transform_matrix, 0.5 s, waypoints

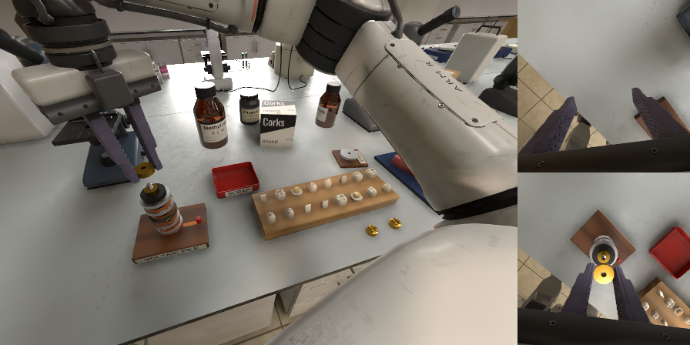R 463 -13 223, 0 0 -100, 33 -94 0, 31. L 506 256 230, 0 0 -100, 67 -74 0, 90. Base. Head -32 43. Camera 140 -44 451, 62 -39 -68, -53 -85 0
right matrix: 0.944 0.329 0.003 0.463 0.329 -0.944 0.000 -0.013 0.002 0.001 -1.000 0.223; gripper: 0.031
left matrix: 0.743 0.669 0.001 0.506 0.669 -0.743 -0.001 0.256 0.001 0.001 -1.000 0.230; gripper: 0.090
base: 0.000 0.000 0.000
head: -0.560 0.749

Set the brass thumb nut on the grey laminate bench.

right matrix: 0.975 -0.223 0.002 0.417 -0.223 -0.975 -0.001 -0.043 0.002 0.000 -1.000 0.221; gripper: 0.000
left matrix: 0.743 0.669 0.002 0.506 0.669 -0.743 0.000 0.256 0.001 0.002 -1.000 0.230; gripper: 0.078
